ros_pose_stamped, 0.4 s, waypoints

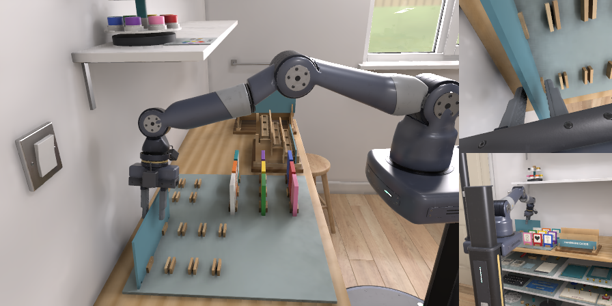R 760 91 109, 9 26 -96, -99 12 -6, 30. Base. Camera 595 812 581, -3 -91 -40, -100 5 -2
pose: {position: {x: 0.7598, y: 0.0913, z: 0.1089}, orientation: {x: -0.659, y: 0.740, z: 0.067, w: 0.120}}
gripper: {position: 0.0298}
base: {forward: 0.0000, left: 0.0000, turn_left: 0.000}

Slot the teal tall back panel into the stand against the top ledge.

pose: {position: {x: 0.7599, y: 0.0907, z: 0.1089}, orientation: {x: -0.659, y: 0.740, z: 0.067, w: 0.120}}
gripper: {position: 0.0000}
base: {forward: -0.0001, left: 0.0000, turn_left: 0.000}
